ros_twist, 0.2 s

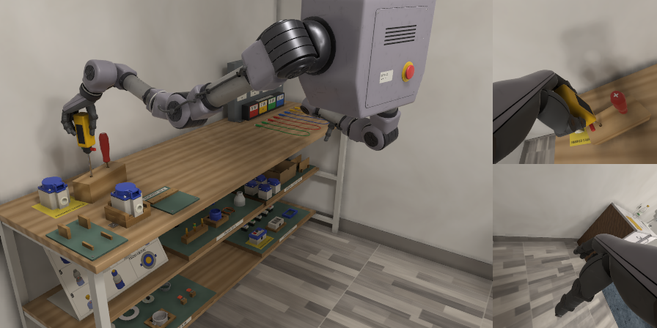R 391 -467 872, 4 -2 -100, -50 -87 0, 96, tips 15 -12 123, 26 105 124, 5 106 125, -16 106 122, -40 102 103. L 717 433 1011, 1 -3 -100, -88 -48 0, 35, tips 15 -22 124, 23 -72 125, 5 -73 125, -13 -67 122, -32 -66 109. Base. Camera -620 908 1455, 70 -60 -39, -65 -76 1

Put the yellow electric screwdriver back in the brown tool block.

right_twist: {linear: {x: 0.000, y: 0.000, z: 0.000}, angular: {x: 0.00, y: 0.00, z: 0.00}}
right_gripper: {position: 0.096}
right_thumb: {thumb_x: 0.000, thumb_y: 0.000, thumb_z: 0.000}
right_index: {index_x: 0.000, index_y: 0.000, index_z: 0.000}
right_middle: {middle_x: 0.000, middle_y: 0.000, middle_z: 0.000}
right_ring: {ring_x: 0.000, ring_y: 0.000, ring_z: 0.000}
right_little: {little_x: 0.000, little_y: 0.000, little_z: 0.000}
left_twist: {linear: {x: -0.002, y: -0.001, z: -0.017}, angular: {x: 0.00, y: 0.00, z: 0.00}}
left_gripper: {position: 0.020}
left_thumb: {thumb_x: 0.000, thumb_y: 0.000, thumb_z: 0.000}
left_index: {index_x: 0.000, index_y: 0.000, index_z: 0.000}
left_middle: {middle_x: 0.000, middle_y: 0.000, middle_z: 0.000}
left_ring: {ring_x: 0.000, ring_y: 0.000, ring_z: 0.000}
left_little: {little_x: 0.000, little_y: 0.000, little_z: 0.000}
cmd_vel: {linear: {x: 0.000, y: 0.000}, angular: {z: 0.00}}
